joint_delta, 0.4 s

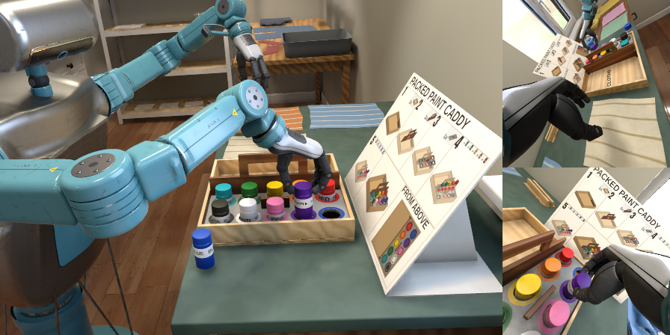R joints 111 17 -83 82 66 -70 54, 659 2 109, -1 11 -99, 96 27 2, 29, tips 15 24 124, 21 68 125, 4 68 125. L joints 128 82 -80 95 114 -87 -27, 493 412 204, 0 0 -100, -68 73 0, 54, tips 15 -12 124, 22 -81 126, 4 -81 126. Torso joints 136. Base. Camera 719 -767 518, -19 89 -42, 98 17 -7

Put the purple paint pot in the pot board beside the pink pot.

R489502496505489507505485t501516496i499488497m500494498 L500500500500500500500501t500500500i500501500m500500500
